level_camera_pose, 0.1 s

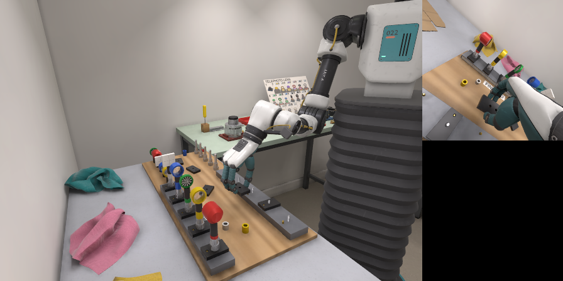R 69 367 624, 0 100 0, -86 0 -50, 29, tips 15 23 124, 23 67 125, 7 67 126, -10 41 57, -21 41 52. Base. Camera 459, -1 34 94, 100 4 0
R517592406500600500414500450029t500500500i500500500m500500500r500500500l500500500 B500500500

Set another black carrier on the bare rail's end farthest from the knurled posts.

R526587399500600500444500417014t502515496i499493498m500492498l500500499
